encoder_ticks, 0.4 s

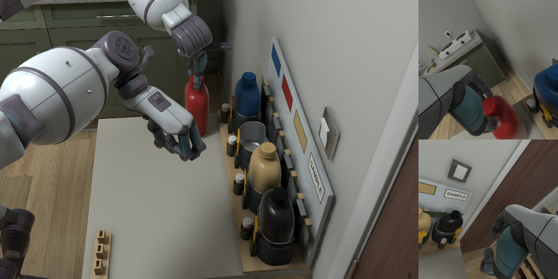R joints 153 39 -112 115 -110 92 -74, 733 -156 365, 12 -9 -99, 82 -55 15, 11, tips 24 36 133, 26 80 136, 9 54 93. L joints 141 42 -118 97 86 -107 149, 741 320 213, 0 0 -100, 17 -99 0, 45, tips 21 -25 153, 34 -90 154, 9 -91 155. Torso joints 416. Base. Camera 816 -847 1102, -2 71 -70, 100 4 1
3794,2488,770,3352,801,3096,1201,11,24,36,133,26,80,136,9,54,93,3647,2524,704,3154,3025,831,3741,45,21,-25,153,34,-90,154,9,-91,155,416,0,0,2048

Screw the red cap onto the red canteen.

3794,2488,770,3352,801,3096,1201,11,24,36,133,26,80,136,9,54,93,3647,2523,702,3156,3020,829,3739,38,21,-25,153,34,-89,155,9,-83,155,416,0,0,2048
